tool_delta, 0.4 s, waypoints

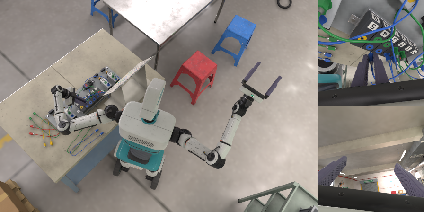R 702 1134 782, 47 -63 62, 87 23 -43, 128. L -374 1885 909, 61 79 4, -6 0 100, 14. Base. Camera 1995, 9 90 43, 99 -10 0

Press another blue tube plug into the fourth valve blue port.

R500500500 L507498510500500500486
